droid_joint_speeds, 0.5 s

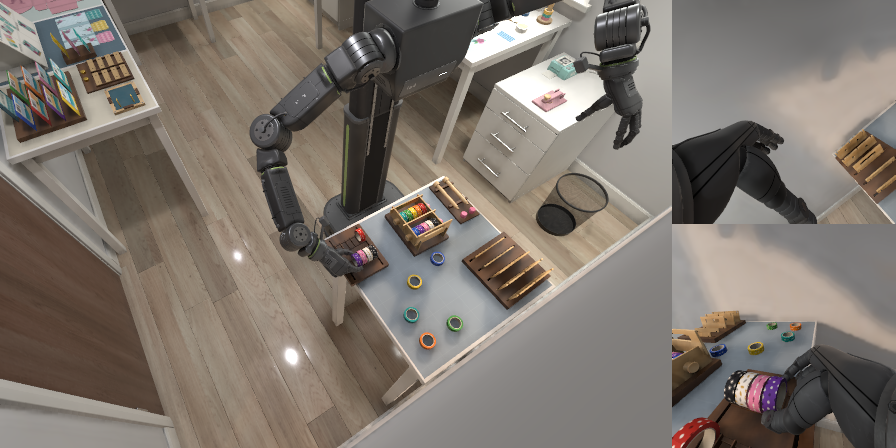R joints -22 58 4 81 129 -47 -33, 392 -415 41, 3 73 -68, 100 -3 1, 26, tips 14 12 104, 13 64 106, 5 38 53, -9 36 47, -18 35 43. L joints 133 29 -115 97 93 -67 66, 561 91 437, 0 0 -100, -100 0 0, 81, tips 13 10 103, 18 -89 104, 3 -90 105, -11 -90 102, -24 -88 86. Torso joints 780. Base. Camera 760 -722 986, -45 29 -84, 53 85 1

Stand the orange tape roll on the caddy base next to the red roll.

[-0.15, 0.28, 0.07, 0.32, -0.16, 0.28, 0.27, 0.51, -0.002, -0.018, 0.000, -0.001, 0.022, 0.000, 0.000, -0.003, 0.011, 0.000, -0.002, 0.007, -0.001, -0.002, 0.006, 0.00, 0.00, 0.00, 0.00, 0.00, 0.00, 0.00, 0.00, 0.000, 0.000, 0.000, 0.000, 0.000, 0.000, 0.000, 0.000, 0.000, 0.000, 0.000, 0.000, 0.000, 0.000, 0.000, 0.000, 0.000, 0.000, 0.000]
